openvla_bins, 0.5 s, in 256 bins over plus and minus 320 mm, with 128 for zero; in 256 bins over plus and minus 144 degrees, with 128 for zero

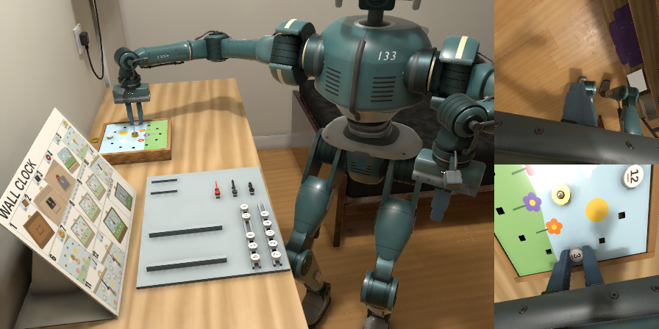R -365 -145 1483, 2 85 52, -99 9 -11, 18. L 367 95 868, 3 85 53, -83 -27 48, 0. Base. Camera 690, -3 -85 -52

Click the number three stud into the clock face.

128 131 130 128 128 128 1 128 128 128 128 128 128 0 128 128 128
